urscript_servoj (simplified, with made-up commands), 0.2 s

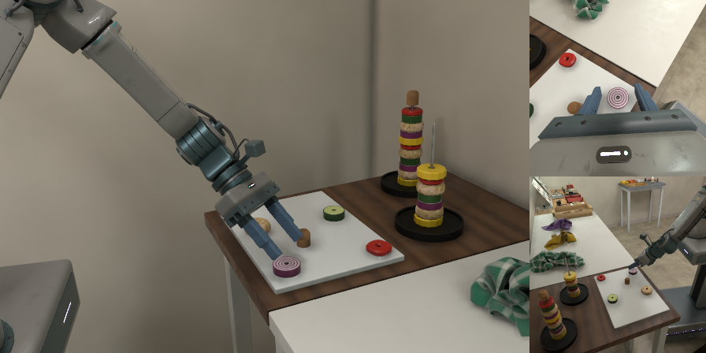R joints -74 47 -37 113 -41 31 -57, 510 225 68, 54 -46 -71, -64 -77 1, 61. Torso joints 542. Camera 395 -552 494, 11 93 -36, 99 -14 -6
servoj([-1.2839, 0.8121, -0.6412, 1.9753, -0.7077, 0.5354, -1.0028])
rq_move(114)
set_torso([0.542])

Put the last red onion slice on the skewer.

servoj([-1.2809, 0.8631, -0.6359, 1.9656, -0.7082, 0.5050, -0.9703])
rq_move(115)
